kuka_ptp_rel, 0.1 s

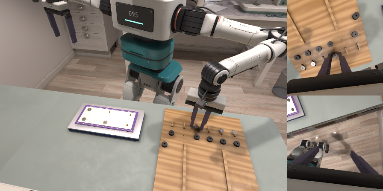R joints 118 79 -88 128 -66 110 -127, 299 -329 230, 0 0 -100, 0 -100 0, 128. L joints 108 100 -118 129 -99 84 40, 285 415 29, 0 0 -100, 16 -99 0, 28. Torso joints 318. Base. Camera 766 479 587, -61 -42 -67, -57 82 0

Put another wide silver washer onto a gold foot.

L: GRIP(12.4)
